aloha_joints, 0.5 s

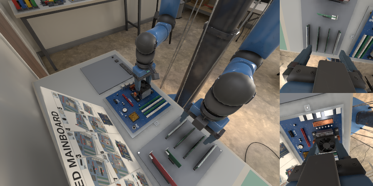R joints -29 0 105 0 -106 119, 390 -43 89, 0 0 -100, -100 0 0, 57. L joints 8 -3 116 0 -113 -8, 399 262 126, 0 0 -100, 0 -100 0, 94. Torso joints 786. Base. Camera 675 271 556, -40 -47 -78, -78 62 3
[0.143, -0.060, 2.030, 0.000, -1.971, -0.143, 1.00, -0.511, 0.005, 1.839, -0.001, -1.843, 2.076, 0.60, 0.786, 0.000, 0.000, 0.000]

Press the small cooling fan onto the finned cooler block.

[0.144, -0.060, 2.030, 0.000, -1.971, -0.144, 1.00, -0.506, 0.002, 1.818, -0.001, -1.820, 2.072, 0.50, 0.786, 0.000, 0.000, 0.000]
